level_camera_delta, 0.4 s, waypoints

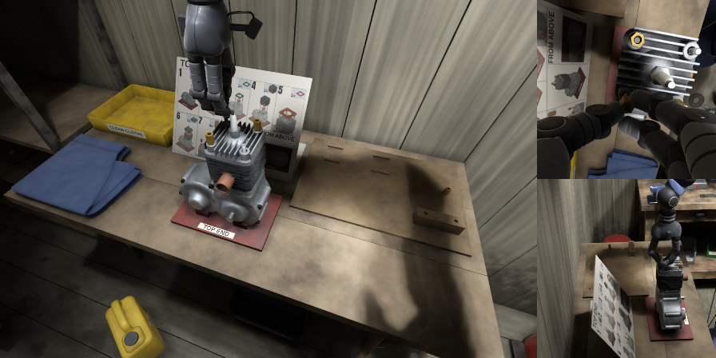R -96 287 469, -1 100 0, -23 0 -97, 0, tips 0 -14 176, 15 12 179, -15 2 175. Base. Camera 606, 0 74 68, 100 0 0

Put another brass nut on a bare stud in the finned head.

R500501499500501500500t500507497i500484493m500499500
